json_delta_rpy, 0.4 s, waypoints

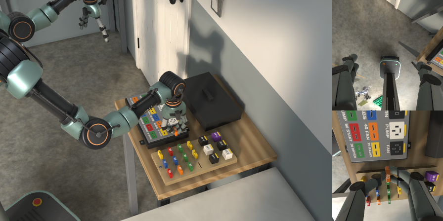R 507 -481 68, 6 -3 -100, 89 -45 7, 2, tips 0 -9 144, 12 9 146, -12 9 146. L 617 69 195, 0 0 -100, 0 -100 0, 126, tips 0 75 145, 12 -74 147, -12 -74 147. Base. Camera -318 -1155 1243, 53 46 -71, 66 -75 1

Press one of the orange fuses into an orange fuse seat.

{"right": {"position": {"x": 25.7, "y": 151.7, "z": 0.4}, "rotation": {"roll": -0.4, "pitch": -1.0, "yaw": 0.0}, "grip": 0.00, "thumb": {"thumb_x": 0.0, "thumb_y": 37.9, "thumb_z": -29.8}, "index": {"index_x": 0.0, "index_y": -32.0, "index_z": -19.8}, "middle": {"middle_x": 0.0, "middle_y": -31.9, "middle_z": -19.7}}, "left": {"position": {"x": -0.2, "y": -0.2, "z": 0.1}, "rotation": {"roll": -0.1, "pitch": -0.1, "yaw": 0.0}}, "base": {"forward": 0.1, "left": 0.1, "turn_left": 0.0}}
